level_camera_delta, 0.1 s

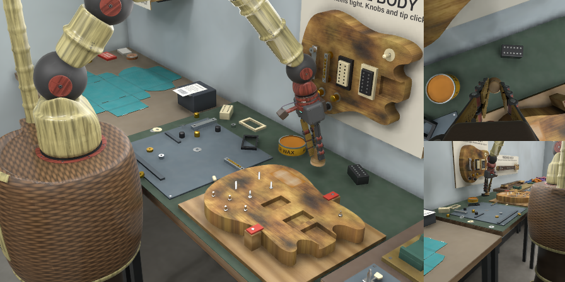R 298 792 1393, 24 97 7, 30 -1 -95, 26. Base. Camera 1695, -1 47 88, 100 2 0

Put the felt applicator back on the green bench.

R513523527501498498474 B500500500
